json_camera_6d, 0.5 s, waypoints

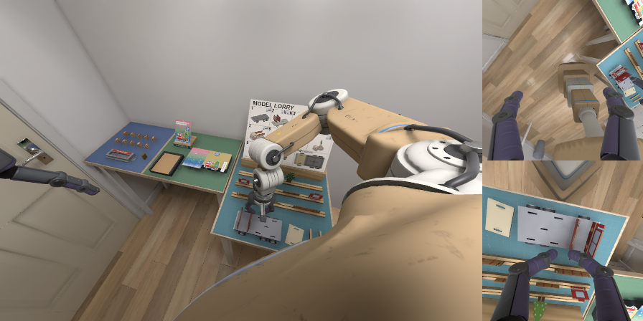R 65 200 626, -4 66 75, -99 -10 3, 16, tips 0 -16 146, 0 16 146. L -344 87 273, 0 67 74, 81 -44 39, 126, tips 0 75 146, 0 -74 147. Base. Head -36 48. Camera 1568, 0 -67 -75
{"right": {"position": [0.065, 0.200, 0.626], "rotation": [-0.094, 0.747, -0.659, -0.995, -0.097, 0.032], "gripper": 0.016, "thumb": [0.000, -0.016, 0.146], "index": [0.000, 0.016, 0.146]}, "left": {"position": [-0.344, 0.087, 0.273], "rotation": [-0.587, -0.603, 0.541, 0.810, -0.436, 0.392], "gripper": 0.126, "thumb": [0.000, 0.075, 0.146], "index": [0.000, -0.074, 0.147]}, "base": [0.000, 0.000, 0.000], "head": [-0.627, 0.838]}

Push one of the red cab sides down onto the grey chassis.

{"right": {"position": [0.186, 0.169, 0.661], "rotation": [0.470, 0.656, -0.590, -0.882, 0.332, -0.334], "gripper": 0.016, "thumb": [0.000, -0.017, 0.146], "index": [0.000, 0.017, 0.147]}, "left": {"position": [-0.341, 0.086, 0.274], "rotation": [-0.587, -0.604, 0.539, 0.810, -0.436, 0.393], "gripper": 0.126, "thumb": [0.000, 0.075, 0.146], "index": [0.000, -0.074, 0.147]}, "base": [0.000, 0.000, 0.000], "head": [-0.626, 0.838]}
